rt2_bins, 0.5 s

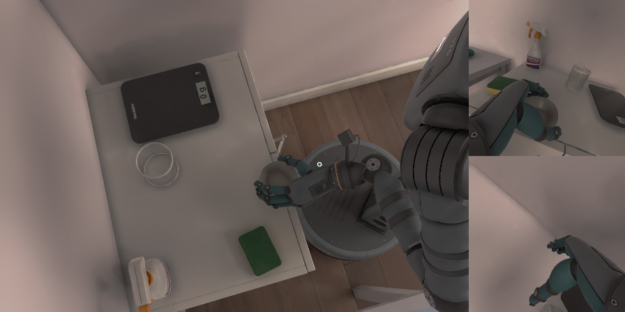R 537 14 365, 10 99 -8, 99 -10 -4, 96, tips 15 -12 123, 21 106 124, 4 106 125, -13 107 122, -28 104 102. L 273 218 61, 78 -7 -62, -19 -97 -14, 68, tips 17 -7 125, 21 -88 126, 4 -92 125, -13 -90 122, -28 -91 109. Camera 231 445 985, 14 -23 -96, -87 -49 -1

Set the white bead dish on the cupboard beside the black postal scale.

0 128 128 128 128 128 128 0 128 128 128 128 128 128 128 128 128 128 128 128 128 128 128 142 126 133 128 128 128 112 127 127 128 128 128 128 128 128 128 128 129 128 128 128 128
